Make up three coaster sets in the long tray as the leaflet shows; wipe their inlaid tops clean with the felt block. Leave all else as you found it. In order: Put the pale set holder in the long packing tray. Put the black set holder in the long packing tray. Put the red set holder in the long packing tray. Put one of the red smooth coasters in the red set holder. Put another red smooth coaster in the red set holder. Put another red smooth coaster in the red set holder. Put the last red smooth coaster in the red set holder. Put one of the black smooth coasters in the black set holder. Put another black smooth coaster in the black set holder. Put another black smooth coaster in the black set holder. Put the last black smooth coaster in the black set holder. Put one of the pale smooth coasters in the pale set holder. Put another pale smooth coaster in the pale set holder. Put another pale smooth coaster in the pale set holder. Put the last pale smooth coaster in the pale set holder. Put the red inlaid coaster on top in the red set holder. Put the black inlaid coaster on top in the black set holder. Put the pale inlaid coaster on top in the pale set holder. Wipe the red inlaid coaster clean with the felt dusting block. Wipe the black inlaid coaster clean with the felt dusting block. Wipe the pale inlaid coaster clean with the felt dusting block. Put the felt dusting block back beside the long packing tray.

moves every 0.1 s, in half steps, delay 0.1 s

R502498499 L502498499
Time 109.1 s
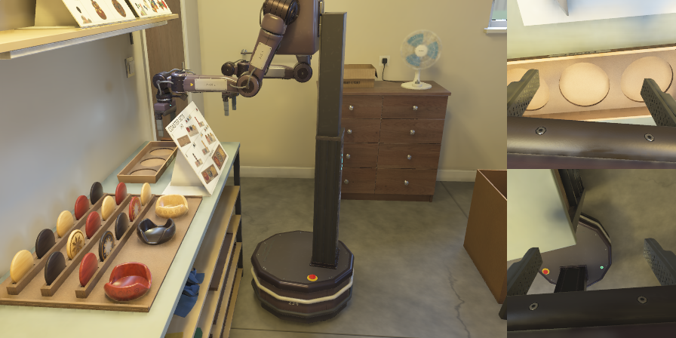C522 R469636793500600500526500597110e560585786 L408632697500600500474500403110e497579682

E510500
E535501
E568501
E598502
E615502
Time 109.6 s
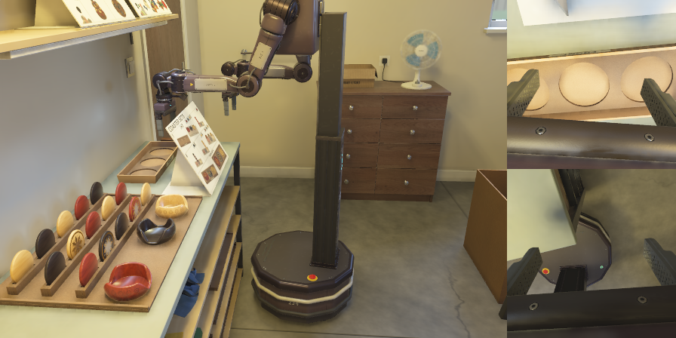C522 R469636793500600500526500597110e559585786 L408632697500600500474500403110e497579682

E613502
E593501
E560501
hold
hold
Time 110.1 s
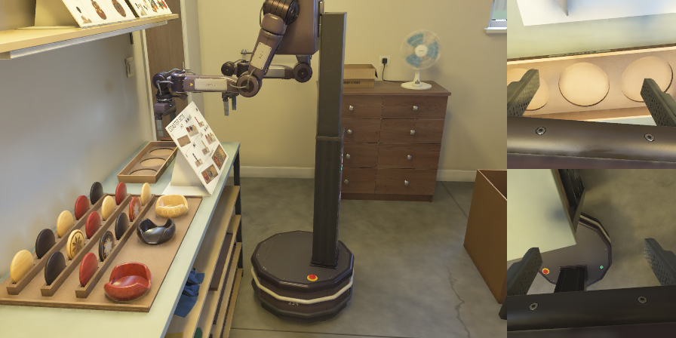C522 R469636793500600500526500597110e559585786 L408632697500600500474500403110e497579682

hold
hold
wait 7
R514500498500500500460 L503488484500496504500e500500496
R531500495500500500460 L504474462499492511500e512506488
R559500487500500500460 L508458435501486518500
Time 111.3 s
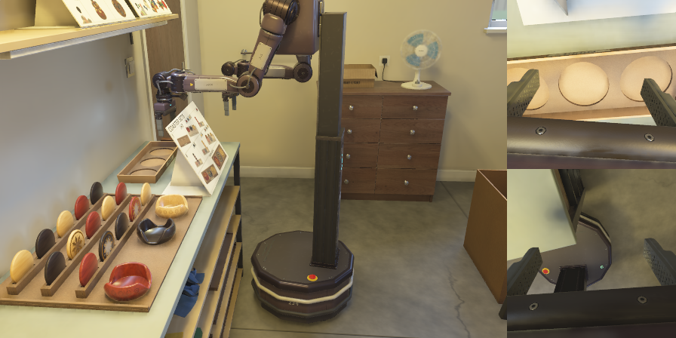C522 R470636793500600500526500597110e560585786 L407631696499600500475500403110e498579682

R584500481 L510446416501482522500
R601500481 L510440408500480524500
R607502479 L508438407500478524500
R600504480500500500460 L505438408500478524500
R587502483500500500460 L502440409500478524500
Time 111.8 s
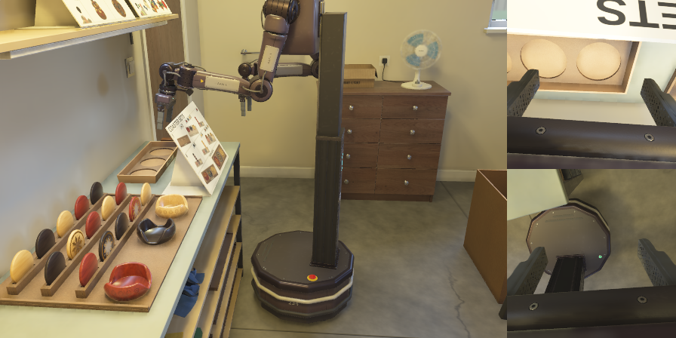C522 R492637788500600500526500597090e583580786 L409617674479598498493496400110e509583678

R562502489500500500460 L502440409498480523500
R538502493 L506438406498480523500
R520500496 L509440405500480524500
L509442405500480524500
L517450402499486522500
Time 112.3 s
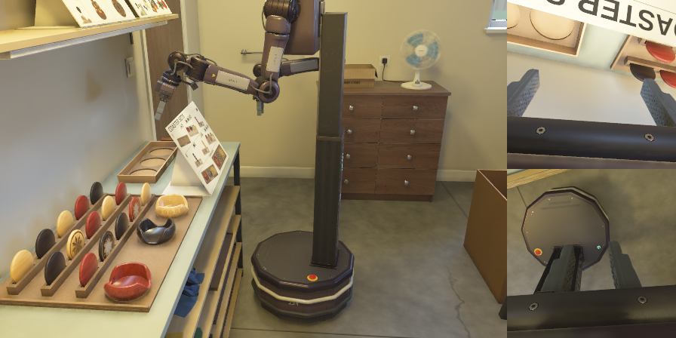C522 R507637785500600500526500597036e597573788 L411600647458590492513497401110e513584679

L528464401500494515500
L542488405499504506500
L554510411499516497500
L565530420500526491500
L570544429501530487500
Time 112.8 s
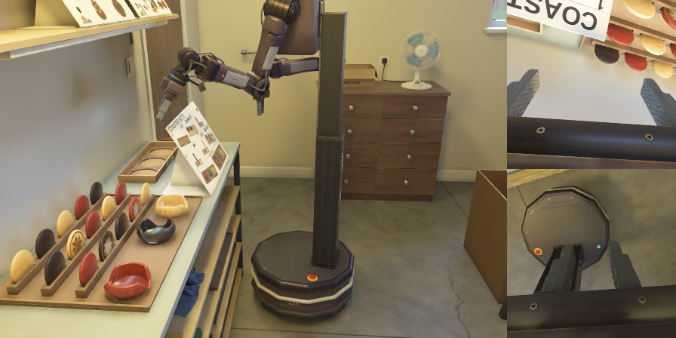C522 R507637785500600500526500597036e597573788 L420594621449585492514499401110e501580689

L577554443500534487500
L585556458499536488500
L591558478500534491500
L592560496501534494500
L593560514500532496500e488492501
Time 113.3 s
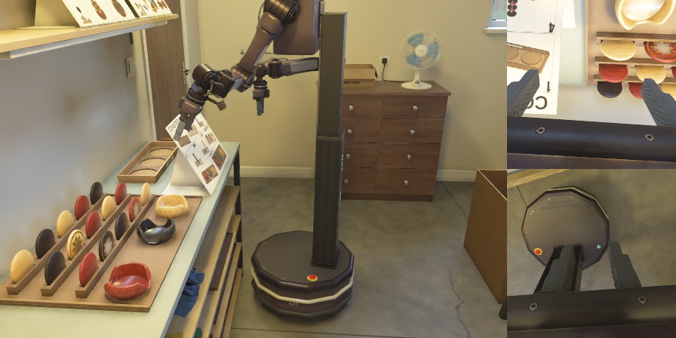C522 R507637785500600500526500597036e597573788 L441609607457590508482500402110e487573687

L590558528499530497500
L589558537500528500500
L588558538502528501500
L590558539502528501500
L590560539502528501500
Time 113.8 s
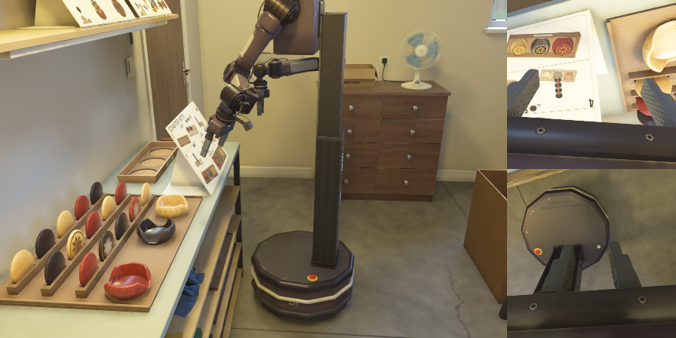C522 R507637785500600500526500597036e597573788 L466626615462590520455501411110e484571689

L588560538502528501500e520512505
L588558538499528502500e531518510
L590558539499528502500e536520512
L590558539500528500500e543522511
L588556538502526501500e544522505
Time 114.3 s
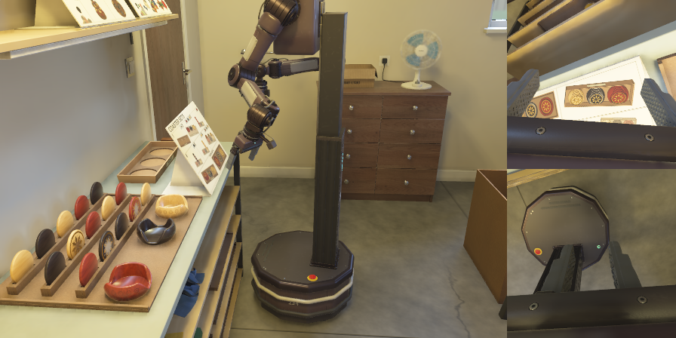C522 R507637785500600500526500597036e597573788 L490643626467590530433500426110e490575690

L584556537502526501500e542520500
L567544527500520500500
L546528519500514500500
L524512511
L507502503500502500500
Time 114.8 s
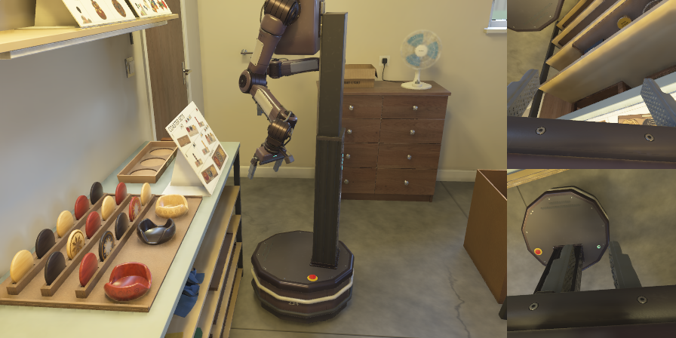C522 R507637785500600500526500597036e597573788 L509656634473589537419500441110e500579690

hold
hold
hold
hold
R504500502 L504500500
L504498500
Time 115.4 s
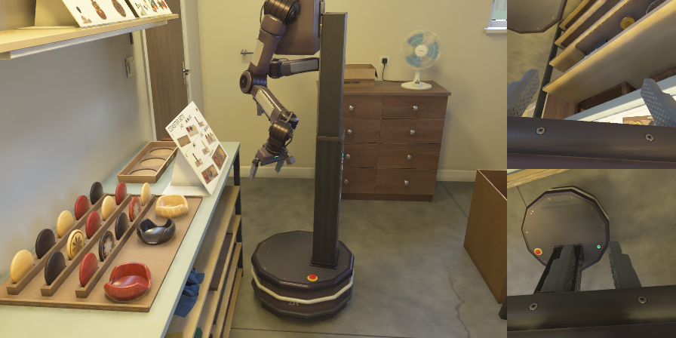C522 R507637785500600500526500597036e597573788 L510657634474589537418500442110e500580690

R504498500
hold
hold
hold
B500502503
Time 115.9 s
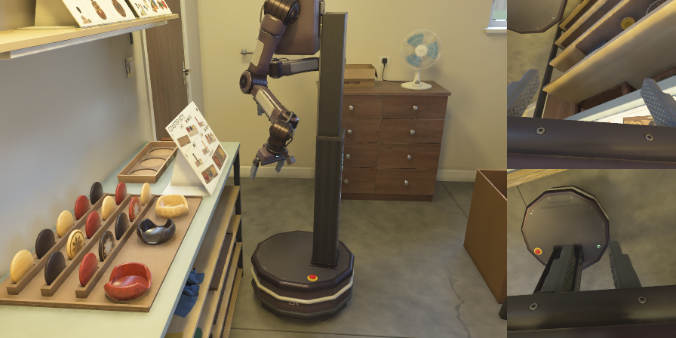C522 R508637785500600500526500597036e597573788 L510657634474589537418500442110e500580690

L502500501 B501507513
B503515527
B504522541
B505529553
B506534562
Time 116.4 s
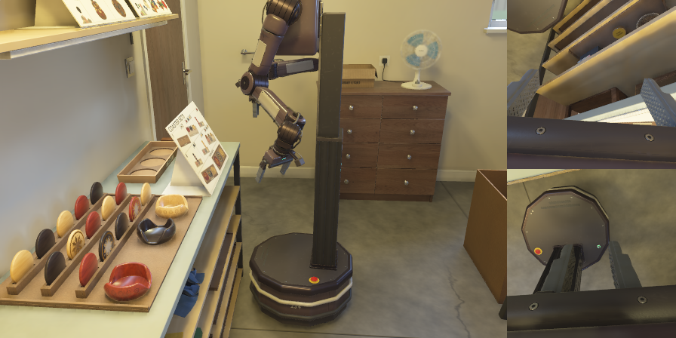C522 R499637774500600500516500599036e590573785 L516656624470589534424500435110e501580681

B506538568
B505539571
B505539572
B505538570
B505535565
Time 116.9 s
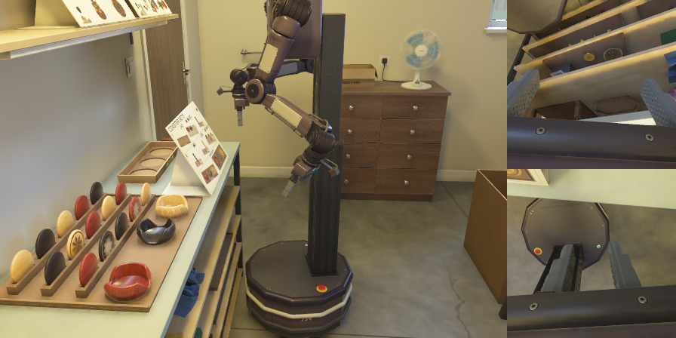C522 R482637736500600500489500599036e568573772 L538657596462589526444500417110e508580648

B505531556
B504525546
B503518534
B502510520
B502504508
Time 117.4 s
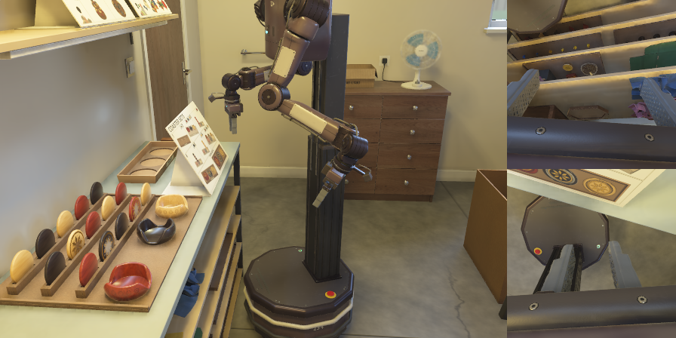C522 R477637708500600500472500596036e553573758 L557657581458589519460500408110e519579625

B504504510
B509509522
B514516537
B519522550
B522527560
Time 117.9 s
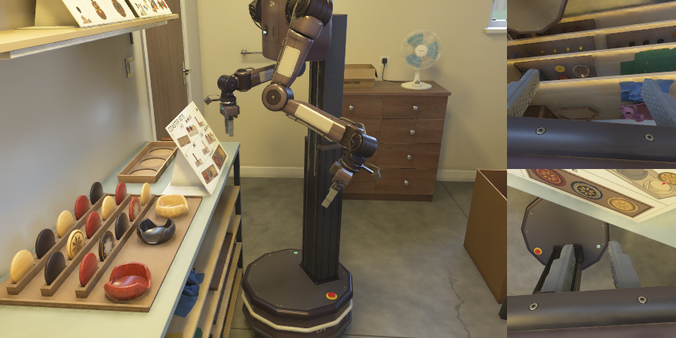C522 R472637697500600499463500593036e545573753 L563656577457589514468500405110e522580617

B525530566
B526532570
B526532572
B524531570
B523528565
